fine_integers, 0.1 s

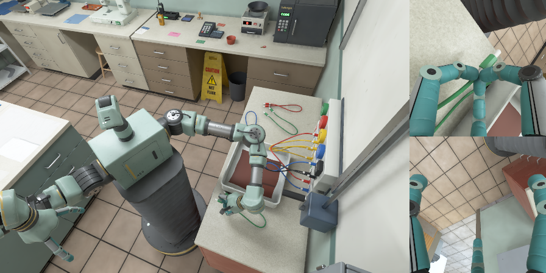R 218 -345 440, 0 0 -100, 57 82 0, 142, tips 0 -82 147, 71 41 147, -71 41 147. L 394 192 64, -55 -18 -82, -78 -25 58, 3, tips 0 11 130, 9 -2 133, -8 -2 133. Base. Camera 679 -77 1132, -50 35 -79, 66 75 -8
21815,-34525,44026,9417,29971,53,14210,0,-8182,14668,7072,4082,14673,-7072,4080,14673,39352,19215,6354,20990,-15332,-4845,319,0,1130,13040,889,-247,13305,-808,-168,13329,0,0,0

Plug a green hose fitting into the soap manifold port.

21783,-34527,44027,9416,29969,42,14210,0,-8180,14669,7067,4080,14675,-7068,4078,14675,39470,19157,6540,20946,-15467,-4782,0,0,1037,13035,174,-61,12889,-17,20,12827,7,1,-2
